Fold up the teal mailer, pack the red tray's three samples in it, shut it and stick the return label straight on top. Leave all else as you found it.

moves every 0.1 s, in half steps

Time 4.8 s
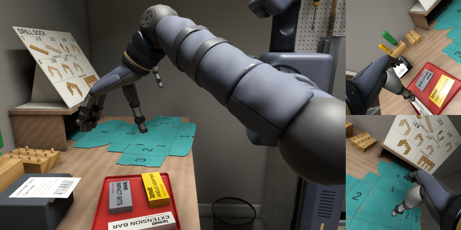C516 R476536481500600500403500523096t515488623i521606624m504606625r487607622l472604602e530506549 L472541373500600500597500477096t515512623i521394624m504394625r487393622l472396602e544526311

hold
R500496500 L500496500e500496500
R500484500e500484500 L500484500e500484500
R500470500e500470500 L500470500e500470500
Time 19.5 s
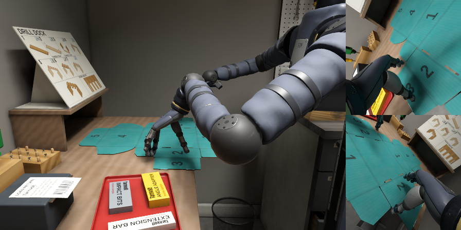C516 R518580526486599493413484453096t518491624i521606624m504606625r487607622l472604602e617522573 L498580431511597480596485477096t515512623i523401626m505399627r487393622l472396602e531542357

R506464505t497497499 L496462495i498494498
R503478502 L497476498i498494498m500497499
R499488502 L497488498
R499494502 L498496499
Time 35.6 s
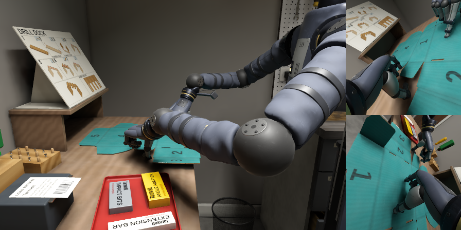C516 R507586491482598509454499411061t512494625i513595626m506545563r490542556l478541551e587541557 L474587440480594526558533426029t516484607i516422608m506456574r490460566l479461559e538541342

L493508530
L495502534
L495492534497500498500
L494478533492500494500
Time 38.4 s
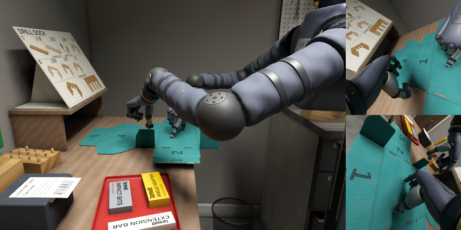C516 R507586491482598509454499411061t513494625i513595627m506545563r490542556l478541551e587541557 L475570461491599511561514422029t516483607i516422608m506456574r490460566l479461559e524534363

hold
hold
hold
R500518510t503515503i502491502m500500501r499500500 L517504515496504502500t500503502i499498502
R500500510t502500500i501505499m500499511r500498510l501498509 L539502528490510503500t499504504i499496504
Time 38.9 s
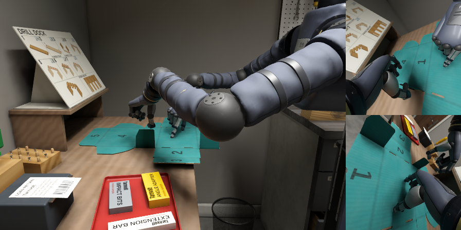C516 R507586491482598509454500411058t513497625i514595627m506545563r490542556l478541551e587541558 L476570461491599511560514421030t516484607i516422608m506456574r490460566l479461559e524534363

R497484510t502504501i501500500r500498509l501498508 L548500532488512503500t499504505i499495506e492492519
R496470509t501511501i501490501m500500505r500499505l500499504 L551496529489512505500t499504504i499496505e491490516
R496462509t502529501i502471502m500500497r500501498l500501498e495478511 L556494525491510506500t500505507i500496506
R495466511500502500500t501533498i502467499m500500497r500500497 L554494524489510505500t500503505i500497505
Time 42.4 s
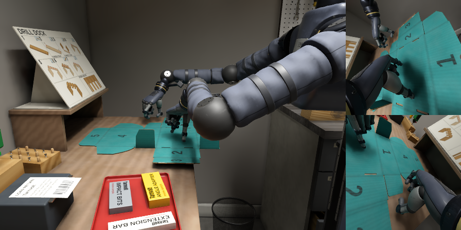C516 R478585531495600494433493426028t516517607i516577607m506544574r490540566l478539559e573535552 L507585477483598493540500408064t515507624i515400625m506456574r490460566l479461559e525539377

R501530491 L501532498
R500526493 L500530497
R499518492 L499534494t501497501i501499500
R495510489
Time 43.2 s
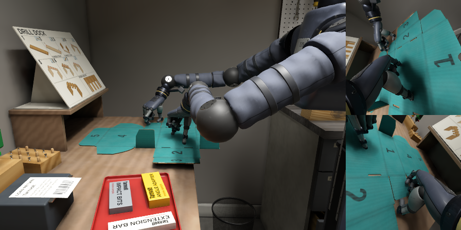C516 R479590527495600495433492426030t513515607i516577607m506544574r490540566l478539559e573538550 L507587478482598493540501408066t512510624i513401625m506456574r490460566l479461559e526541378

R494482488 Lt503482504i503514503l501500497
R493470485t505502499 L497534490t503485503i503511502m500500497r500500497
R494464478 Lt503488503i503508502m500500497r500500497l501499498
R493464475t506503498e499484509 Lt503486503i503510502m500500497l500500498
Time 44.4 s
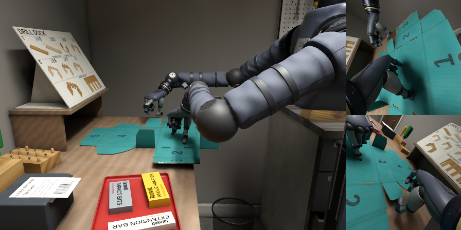C516 R478581528479595477437469429028t518518606i516577607m506544574r490540566l478539559e578540553 L507587478482598493540501408066t512509624i512401626m506455565r490458558l478459552e526541378

R495534511 Lt503480504i503517503m500500499r500499499
R495524506 Lt503482504i503515503m500500498r500499498l500499499
R495514504 Lt503485503i503512502
Lt503486503
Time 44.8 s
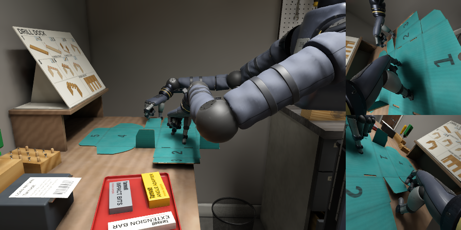C516 R478587530478595476437468430029t516516607i516577607m506544574r490540566l478539559e578542551 L507587478482598493540501408065t512509624i512401625m506455563r490457556l478458551e526541378

Lt503483503i503515502
Lt503484503i503513503
Lt503487503i503510503
Lt503489502i502508502
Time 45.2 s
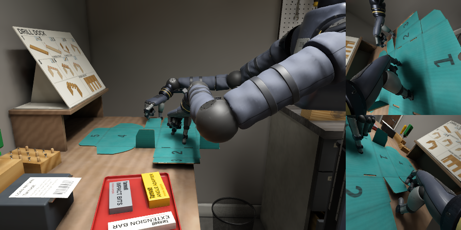C516 R478586530478595476437468430029t516516607i516577607m506544574r490540566l478539559e578542551 L507587478482598493540501408066t512509624i513401626m506455563r490457556l478458551e526541378

Lt503490503
Lt503485503i503512502m500500501
R494506501 Lt503483503i503514502
R492508501 Lt503485503i503512502m500500499
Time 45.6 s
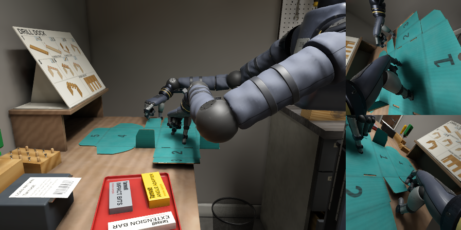C516 R478587530478595476437468430029t516516607i516577607m506544574r490540566l478539559e578542551 L507587478482598493540501408066t512509624i512401625m506455564r490457556l478458551e526541378

Lt503487503i503510503m500500499
Lt503489502i502508502
Lt503491502i502506501m500500501
Lt503489503i502508502r500501501l501501501
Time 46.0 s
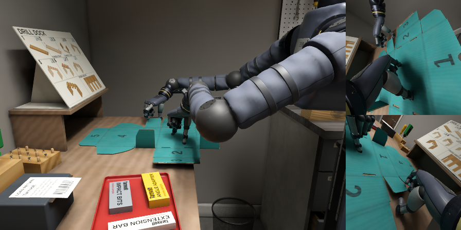C516 R477587530478595476437468430029t516516607i516577607m506544574r490540566l478539559e577542551 L507587478482598493540501408065t512510623i512403626m506455563r490457556l478458551e526541378

R494504498 Lt503482503i503512502
R493506485 Li503513502
R490506473 L494534491t503477503i503517502r500499499
R492498470 L493534493m500500499l500499499
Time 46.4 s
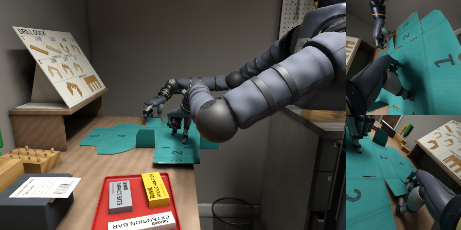C516 R477587527478595476437468430029t516516607i516577607m506544574r490540566l478539559e577543550 L507587478482598494540501408064t512510623i513406627m506455564r490458557l479459552e526541378

R492486470502498497500 Lt503478504i502514502
R493474468509500491500 Lt503480503i502511501
R493464463514500488500 Lt503482503i502509501
R493468455515500486500 Lt504483503i503508501
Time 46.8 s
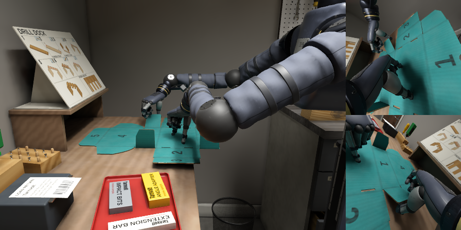C516 R476581519483597482435475428029t516516607i516577607m506544574r490540566l478539559e575540551 L507586478482598494540502408060t511507624i513409627m506455563r490457556l478458551e526541378

R493478448514500488500e476476500
R492490443510500490500e477484494
R492502440505500494500e479496488
R492516440
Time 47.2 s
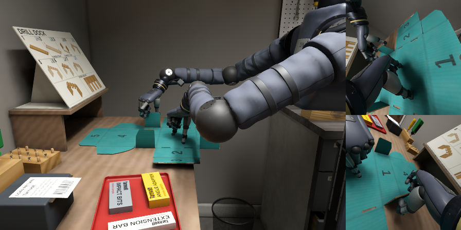C516 R476578508490599490434486426031t514515608i516577607m506544575r490540566l478539559e570536550 L507586478481598494540502408060t512507624i513409627m506455563r490457556l478458551e526541378

R492532443t502502499 Lr500500499
R494548451t502502498m500499500
R493550465
R494542481500500500500t501501499
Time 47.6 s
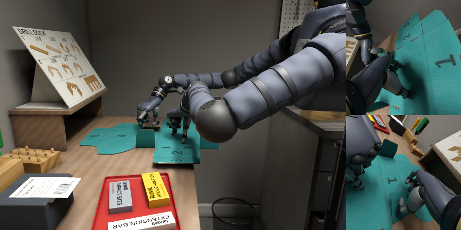C516 R476586497491599489434486426028t516517606i516577607m506544574r490540566l478539559e569540545 L507586478482598494540502408060t512507624i514409627m506455563r490457556l478458551e525541378

R496524495
R496490509
R497460525t501499500
R497436545
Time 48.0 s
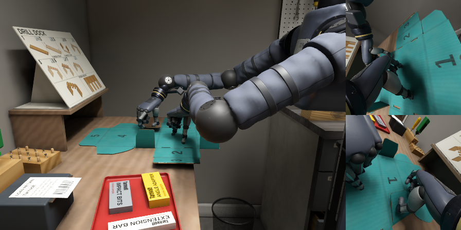C516 R476583498490599490434486426027t517518606i516577607m506543574r490540566l478539559e569540546 L507586478482598494540502408060t512507624i514409627m506455563r490457556l478458551e525541378

R500432562t500498500
R511444574501500498500t499499500
R523462581
R537484586502500497500e544478544
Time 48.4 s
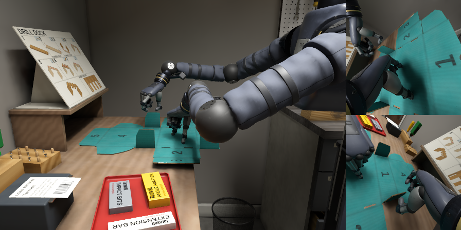C516 R478571511490599490434486426028t516517607i516577607m506543574r490540566l478539559e574534554 L507586478482598494540502408060t512507624i514409627m506455563r490457556l478458551e525541378

R548498587e553480546
R552508585501500496500
R551518583502500497500
R549534580502500497500
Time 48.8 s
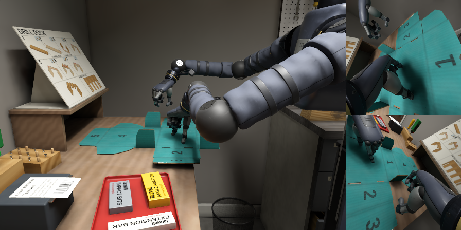C516 R491571533492599492434489426028t516517607i516577607m506543574r490540566l478539559e586530563 L507586478482598494540502408060t512507624i514409627m506455563r490457556l478458551e526541378

R547548576502500497500
R543556573502500497500
R539558565502500497500
R526552543
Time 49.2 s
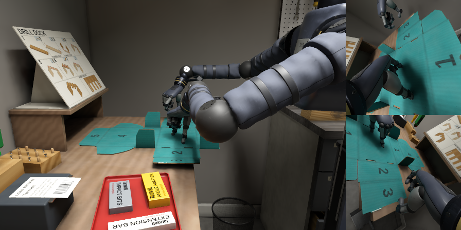C516 R502582548494600494433491426028t516517607i516577607m506543574r490540566l478539559e596531566 L507586478482598494540502408060t512507624i514409627m506455563r490457556l478458551e526541378

R511546523
R501540506
R498532496
R496522492501500498500
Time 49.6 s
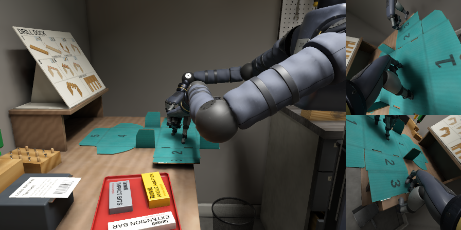C516 R505590551494600494434491426028t516517607i516577607m506543574r490540566l478539559e598534566 L507586478482598494540502408060t512507624i514409627m506455563r490457556l478458551e526541378

R494512488
R495508484
R494508481
R495502486t501499500
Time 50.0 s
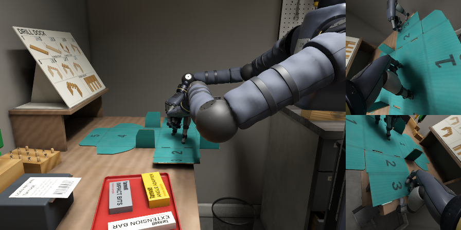C516 R504591548494600495433492426029t515516607i516577607m506543574r490540566l478539559e598534565 L507586478482598494540502408060t512507624i514409627m506455563r490457556l478458551e526541378

R495496489
R494482488t503500500e503486507
R495470486498500499500
R494464481t504501499
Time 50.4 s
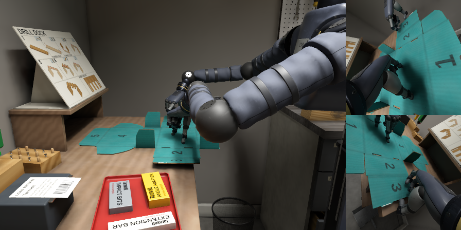C516 R504587547494600495434492426031t513515608i516577607m506543574r490540566l478539559e598532567 L507586478481598494540502408060t512508624i513409627m506455563r490457556l478458551e526541378

R495464476t505502499
R495464469
R494468464t506503499
R494474461t507503499
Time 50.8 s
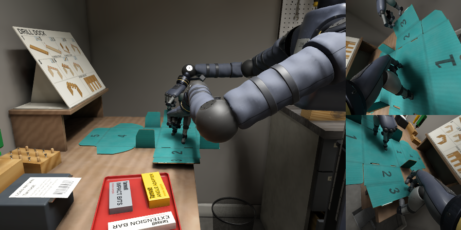C516 R504578543494600495434492426030t513515607i516577607m506543574r490540566l478539559e599529568 L507586478481598494540502408060t512508624i513409627m506455563r490457556l478458551e526541378

R494478461
R494480471t506502499
R495480486
R494480501t499499500
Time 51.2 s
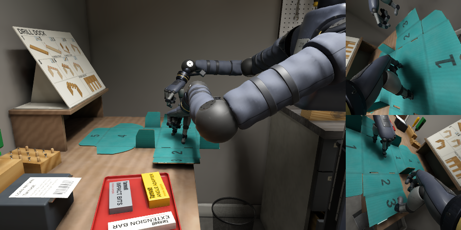C516 R504572538495600494434492425027t520518606i516577607m506543574r490540566l478539559e598528568 L507586478482598494540502408060t512507624i514409627m506455563r490457556l478458551e526541378

R496486505t496498500
R495494504
Rt498499500
hold
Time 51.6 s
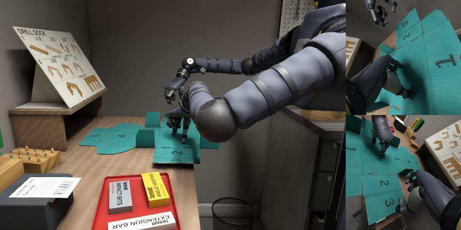C516 R504570538494600494434492426028t516517607i516577607m506543574r490540566l478539559e598527569 L507586478482598494540502408060t512507624i514409627m506455563r490457556l478458551e526541378

hold
R536506491487500511500
R573510481476500520500
R583526481475500521500
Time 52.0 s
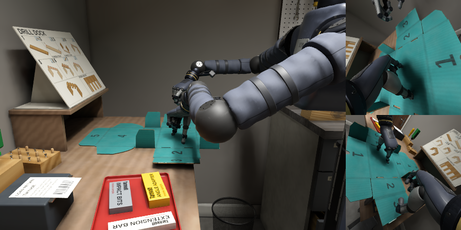C516 R512570536487598486435480427029t516517607i516577607m506543574r490540566l478539559e610525571 L507586478482598494540502408060t512507624i514409627m506455563r490457556l478458551e526541378

R573548481476500520500e588474512
R560570482477500518500e568490502
R549582484481500516500e547516492
R532576486487500511500
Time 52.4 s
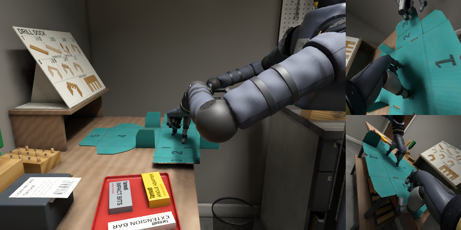C516 R528585531472591469439458432029t516517607i516577607m506543574r490540566l478539559e625524572 L507586478482598494540502408060t512507624i514409627m506455563r490457556l478458551e526541378

R515562486491500506500
R502542484
R496522482499498502500
R495508476500500500500
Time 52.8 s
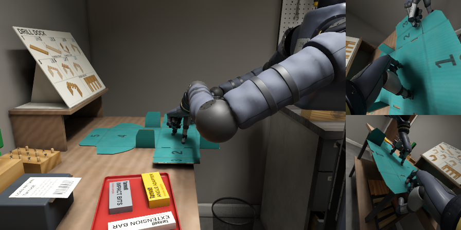C516 R529592528469589466441455433029t516517607i516577607m506543574r490540566l478539559e627531569 L507586478482598494540502408060t512507624i514409627m506455563r490457556l478458551e526541378

R494498471502500497500
R493482473509500491500
R492464477515500486500
R493456475518500481500
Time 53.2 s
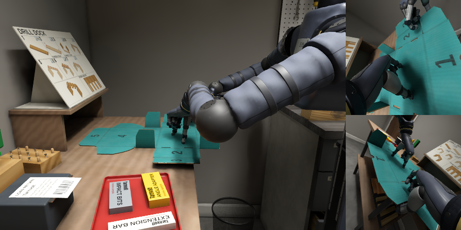C516 R529587521476594474438465430029t516517607i516577607m506543574r490540566l478539559e624525572 L507586478482598494540502408060t512507624i513409627m506455563r490457556l478458551e526541378

R494454471518500481500
R493458463517500483500
R491468454517500483500
R490482446514500488500
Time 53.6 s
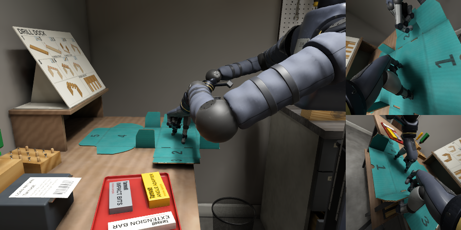C516 R529579512488598487435482426029t516517607i516577607m506543574r490540566l478539559e618521573 L507586478482598494540502408060t512507624i514409627m506455563r490457556l478458551e526541378

R492494440509502491500
R493510438
R493524441
R495538449
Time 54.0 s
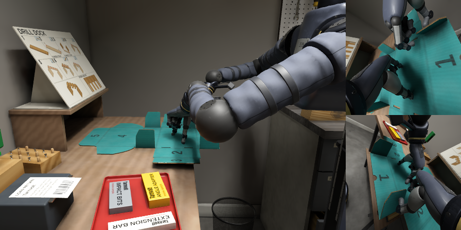C516 R528581499490599490434486426029t516516607i516577607m506543574r490540566l478539559e611528570 L507586478482598494540502408060t512507624i513409627m506455563r490457556l478458551e526541378

R495546459
R494544474
R494532488
R496500505
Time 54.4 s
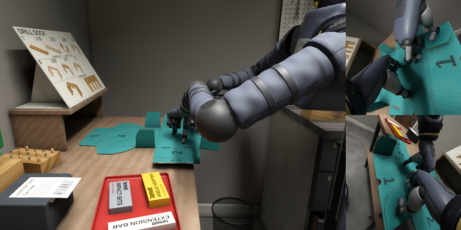C516 R528588494491599489434486426028t516517607i516577607m506543574r490540566l478539559e608535567 L507586478482598494540502408060t512507624i513409627m506455563r490457556l478458551e526541378

R496468519
R495442541t500499500
R499430553
R508436543496504505500
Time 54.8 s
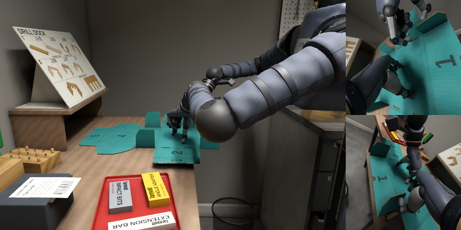C516 R529575503489599489434485427029t516516607i516577607m506543574r490540566l478539559e612526571 L507586478482598494540502408060t512507624i514409627m506455563r490457556l478458551e526541378

R520456524491508509500
R535486493486514512500
R545512466483518517500
R542534459485516517500
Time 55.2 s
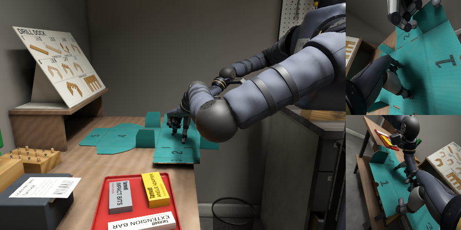C516 R537573500477595481428470437029t516516607i516577607m506543574r490540566l478539559e623516574 L507586478482598494540502408060t512507624i514409627m506455563r490457556l478458551e526541378

R533548465488512513500
R525558469487510511500
R519566474487508511500
R511570481490508510500
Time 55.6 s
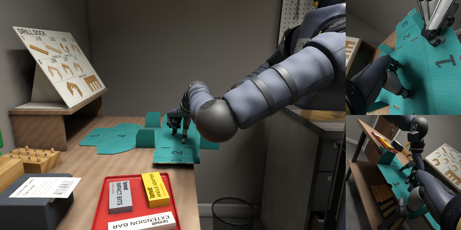C516 R543585493467591474428458445029t516516607i516577607m506543574r490540566l478539559e630525571 L507586478482598494540502408060t512507624i514409627m506455563r490457556l478458551e526541378

R501560491494506508500
R488542499
R476522502499500502500
R469508502500500500500
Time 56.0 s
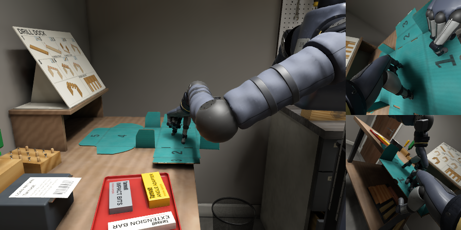C516 R541593492463589473428454448029t516516607i516577607m506543574r490540566l478539559e633535567 L507586478482598494540502408060t512507624i514409627m506455563r490457556l478458551e526541378

R467494501504500495500
R467482501507500490500
R470466501511500485500
R473454500515500479500t500501500e440464518
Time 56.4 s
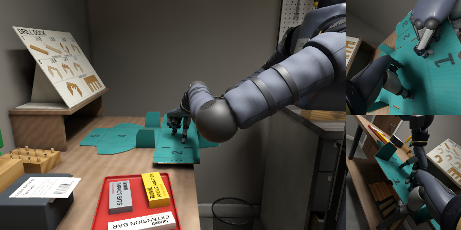C516 R535587492471593479424464445030t517515607i516577607m506543574r490540566l478539559e624533569 L507586478482598494540502408060t512507624i513409627m506455563r490457556l478458551e526541378

R466450500516500477500
R456454500514500481500t498502499
R446464500513498482500
R440474501512498484500t497503498
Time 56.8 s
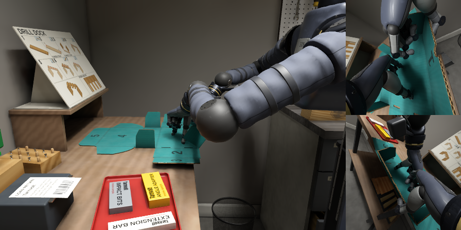C516 R528578493485598489421481442030t518515607i516577607m506543574r490540566l478539559e611530570 L507586478481598494540502408060t512507624i513409627m506455563r490457556l478458551e526541378

R446484500507500487500t496503498
R460494501
R482496502501500498500i499502500 L500538493
R500494503500500500500t498502499
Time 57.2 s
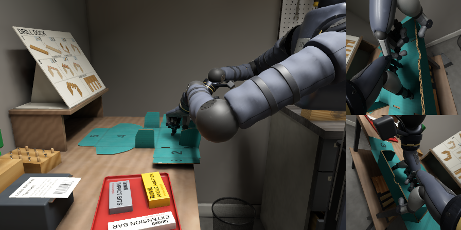C516 R524576493487599491421485441027t516517607i517575607m506543574r490540566l478539559e604531568 L506586478483598494541502409060t512507624i514409627m506455563r490457556l478458551e526541378

R523486502499502502500i498504500
R542478500496502505500i499503500
R537480500495500504500i500501500
R523486499t499500499i500499500
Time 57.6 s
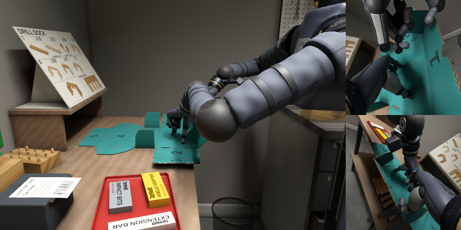C516 R532572492484598489421480442028t514518606i516579608m506543574r490540566l478539559e611526571 L507586478482598493540501409060t511507624i513409627m506455563r490457556l478458551e526541378

R509496501498500499500t501499500
R500500500t502498501
hold
R496502502500500500500
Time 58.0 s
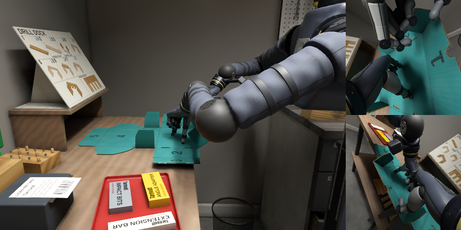C516 R533571492484598488421480442029t516517607i516577608m506543574r490540566l478539559e613525572 L507586478482598493540501409060t511507624i513409627m506455563r490457556l478458551e526541378

hold
hold
R467488533502486497500t500502500i500499500
R436472565506472495500
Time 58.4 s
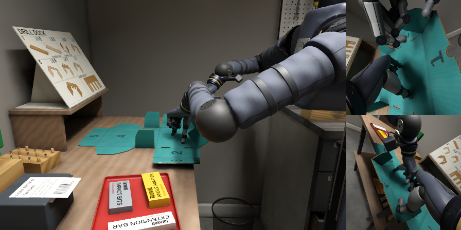C516 R529569497486598489425482436028t516517607i516577608m506543574r490540566l478539559e612523572 L507586478481598493540501409060t511506624i513409627m506455563r490457556l478458551e526541378

R423464575506468495500t500504499i500497499m500500499
R426464572505468494500t500502499i500497500m500500499
R427464571505466494500t500504499i500496499r500500499
R427464571505466496500t500501500i500498500m500500501r500500501
